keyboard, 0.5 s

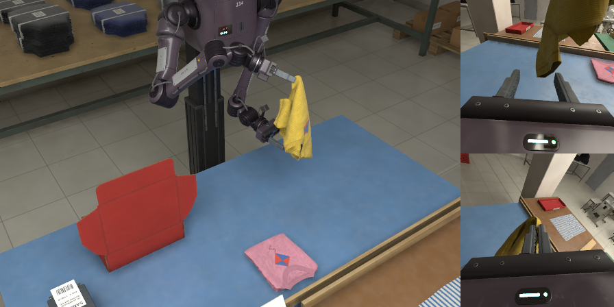R 206 827 1538, 91 37 -17, 2 -47 -88, 4. L 219 1178 1652, 73 20 -66, -67 3 -74, 60. Base. Camera 1350, -1 60 80, 100 1 0

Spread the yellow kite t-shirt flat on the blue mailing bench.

R> a1 L> f1 s2 q1 j1
